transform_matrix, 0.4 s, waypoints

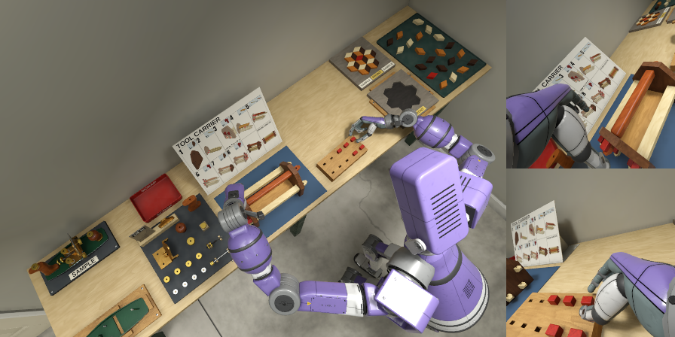R 461 -338 54, 17 79 -59, 98 -21 0, 15, tips 15 26 124, 15 68 126, 6 44 74, -10 40 66. L 633 216 243, 0 0 -100, -71 70 0, 60, tips 15 4 124, 15 -98 125, 6 -43 74, -10 -40 66. Base. Camera 342 384 1349, 28 -24 -93, -79 -61 -8
right matrix: 0.122 0.978 0.167 0.461 0.576 -0.207 0.791 -0.338 0.809 0.000 -0.588 0.054; gripper: 0.015; thumb: 0.015 0.026 0.124; index: 0.015 0.068 0.126; middle: 0.006 0.044 0.074; ring: -0.010 0.040 0.066
left matrix: -0.704 -0.710 -0.001 0.633 -0.710 0.704 -0.001 0.216 0.001 -0.001 -1.000 0.243; gripper: 0.060; thumb: 0.015 0.004 0.124; index: 0.015 -0.098 0.125; middle: 0.006 -0.043 0.074; ring: -0.010 -0.040 0.066
base: 0.000 0.000 0.000

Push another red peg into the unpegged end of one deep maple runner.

right matrix: 0.123 0.978 0.168 0.461 0.576 -0.208 0.791 -0.338 0.808 0.000 -0.589 0.046; thumb: 0.015 0.025 0.125; middle: 0.006 0.043 0.074
left matrix: -0.704 -0.710 -0.001 0.633 -0.710 0.704 -0.002 0.216 0.002 -0.001 -1.000 0.243; thumb: 0.016 0.004 0.124
